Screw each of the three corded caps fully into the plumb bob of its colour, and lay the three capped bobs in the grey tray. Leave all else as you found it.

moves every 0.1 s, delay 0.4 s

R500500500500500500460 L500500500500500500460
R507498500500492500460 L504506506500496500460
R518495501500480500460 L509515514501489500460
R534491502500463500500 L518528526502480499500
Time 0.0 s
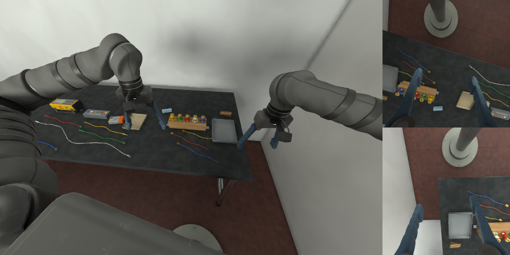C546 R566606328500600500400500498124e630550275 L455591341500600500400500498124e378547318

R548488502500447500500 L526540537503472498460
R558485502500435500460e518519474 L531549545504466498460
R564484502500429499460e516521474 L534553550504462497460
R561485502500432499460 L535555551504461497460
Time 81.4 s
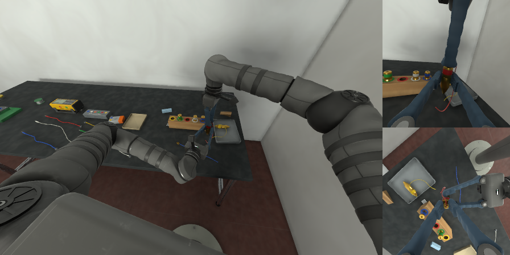C546 R522609365500600500442500419012e581543306 L523618366543500590590500457024e418593331

R500500500500574500500 L500499501500484500500e529528484
R500500500501574500500 L500499500500484500500e530526484
R500500499501573500500 L499500500500484500500
R500500499501573500500e488473495 L500500500500484500500
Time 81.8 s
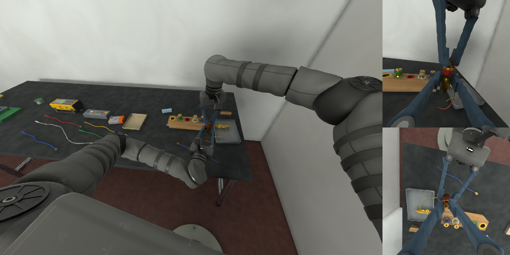C546 R522609365500600500401500485012e580535305 L522618366528500596596500472024e426603327

R500500500500574501500e486474494 L500500500500485500500
R500500500500574501500 L500499500499485500500
R499500500500567500500 L499499500499486500500
R499500500500547500500
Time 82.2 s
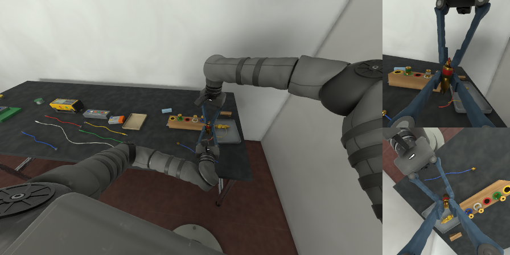C546 R522609365501600500421501561012e577528304 L522618366510500599599500490024e435612322

L500500500500495501500
L500500500500498501500
R500500500
hold
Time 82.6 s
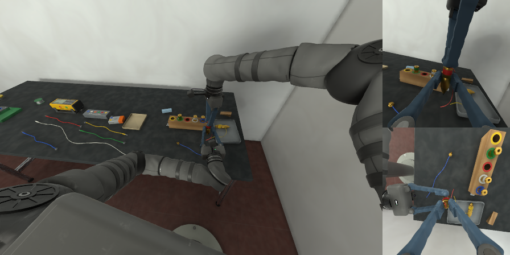C546 R522609365500600500489500599012e572520303 L522618366494500600600500506024e444619316

hold
L501499500500500500510
L501499500500500500506
hold
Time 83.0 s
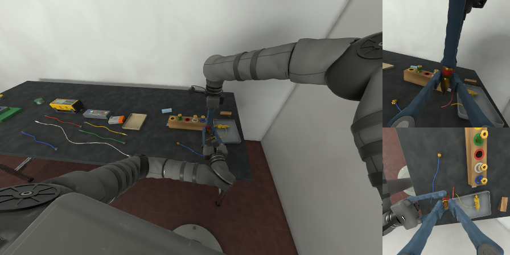C546 R522609365500600500511500599012e571518302 L522618366489500599599500511024e447621314

hold
R500499500501493500500 L500501500500502500500
R500499500501472500500 L500501500500507500500
R500499500500449500500 L500500500500511500500
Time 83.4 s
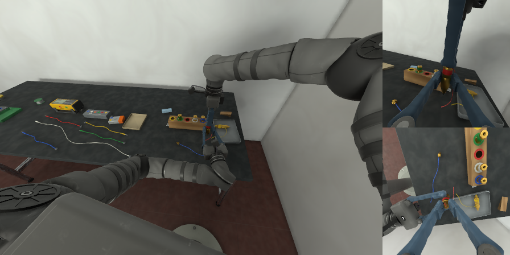C546 R522609365500600500511500599012e571518302 L522618367489500599599500511024e447621314

R501499500500433500500 L500500500500515500500
R501499500500426500500e514523505 L501500500500517500500
R501499500500423500500 L500500500500517500500
R500499500500422500500 L500500500500517500500
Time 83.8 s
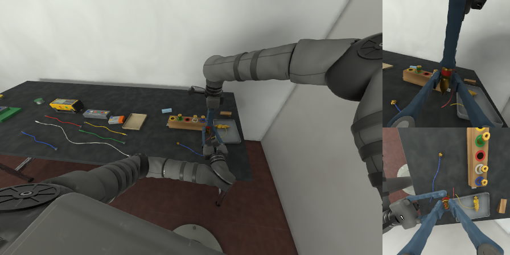C546 R522609365500600500502500600012e572519302 L522618366491500600600500509030e446620315

R500499500500422500500 L500500500500517500500
R501499501500422500500 L501501500500517501500
R500499501500422500500 L501501500499517501500e472464520
R500499501500422500500 L501500500499518500500e473462519
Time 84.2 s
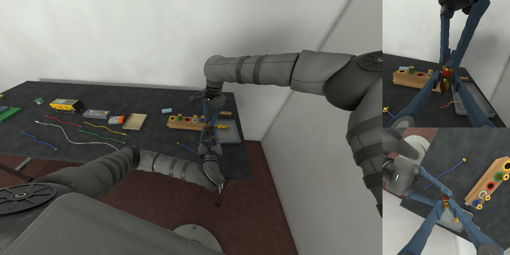C546 R522609365500600500433500574012e577526304 L522618366508500600600500492030e436613321

R500499500501422500500 L500500500499518500500e473461517
R500499500501422500500 L500500500500518500500e474462514
R500499500501422500500 L500500499500517500500
R500499500500422499500 L500500500500517500500
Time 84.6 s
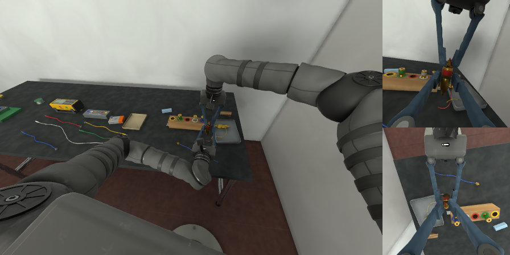C546 R522609365500600500400500497012e580535305 L523618366526500597597500474030e427604327

R500500500500422499500 L500500500500517500500
R500499500500421500500 L501500500500518500500
R500499500500421500500 L501500499500518501500
R500499500500426500500 L500501499499516501500
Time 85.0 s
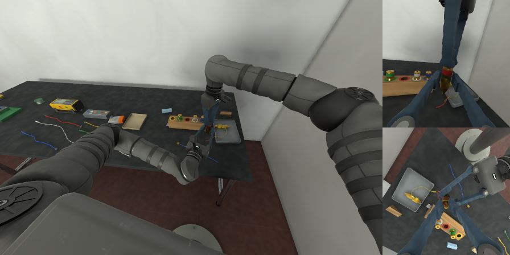C546 R522608365500600500436500423012e582543306 L523618366544500590590500456030e419592332

R500500500500439500500 L500501499499512501500
R500500500501455500500 L500501500499507500470
R501499500501474500500
hold
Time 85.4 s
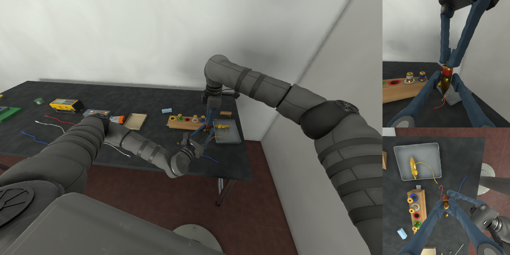C546 R522608365500600500517500401012e581551306 L523618366560499580580500440030e412582334

hold
hold
hold
R500499500499506500500 L500499500501499500500
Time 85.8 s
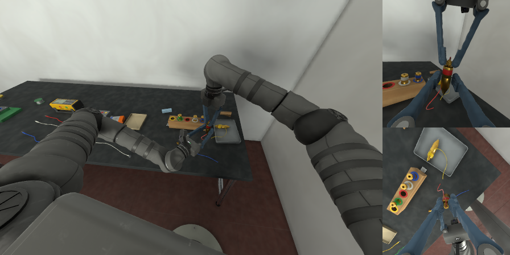C546 R522609365500600500568500426012e580557306 L523618366568500573573500432030e408577334

R500500500499526500500 L499499500501495500500
R500500500500548500500 L499500500500490500500e512515500
R500500500500563500500 L499500500500486500500
R500500500500570500500 L500500500500485500500
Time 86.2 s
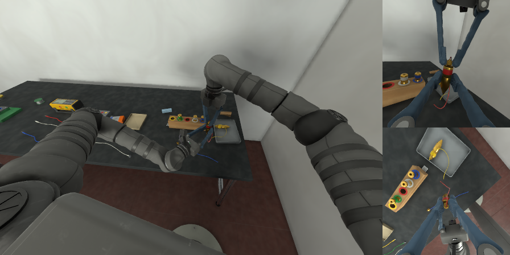C546 R522608365500600501570501429012e581557306 L523618366568500573573500432024e408576334

R500500500500572500500 L499499500500484500500
R500500500500573500500 L499499500500484500500
R500500500500574500500 L499499500500484501500
R500500500500574500500 L499500500500485501500
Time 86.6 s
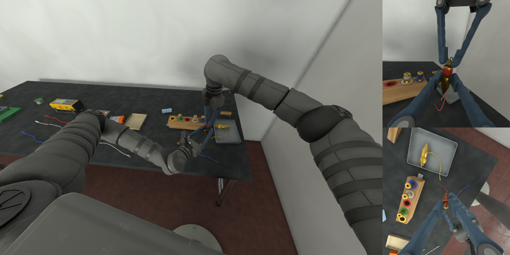C546 R522608365500600500537500407012e581553306 L523618366562500579579500438024e411580334

R500500500500574500500 L499500500500485500500
R500500500500573500500 L500499500500485500500
R500500500501573500500 L500499500500484500500
R500500500501574500500 L500499500500484500500
